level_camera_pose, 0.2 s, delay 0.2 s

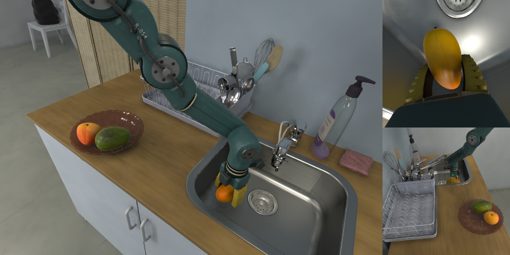R 155 615 431, -3 100 4, 56 5 -83, 61. Camera 1390, 3 62 79, 100 -6 0
R539654358497600504556505417061

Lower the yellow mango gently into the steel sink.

R539657358497600504556505417057
